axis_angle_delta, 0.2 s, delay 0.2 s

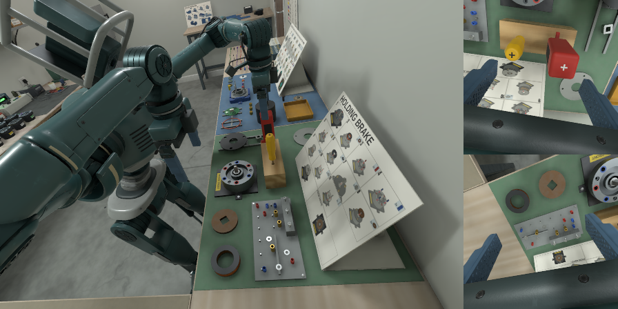R 309 -173 323, 0 0 -100, 0 100 0, 105. L 465 105 274, 0 0 -100, -1 100 0, 102. Base. Camera 526 -527 637, -24 73 -64, 97 14 -20

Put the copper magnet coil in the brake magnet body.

right position: 0.6 -2.8 -7.5; rotation: 0.00 0.02 1.00 1.9; gripper: 10.0
left position: -5.6 6.3 -1.4; rotation: 0.00 -0.02 1.00 8.6; gripper: 5.3
base: 0.0 0.0 0.0
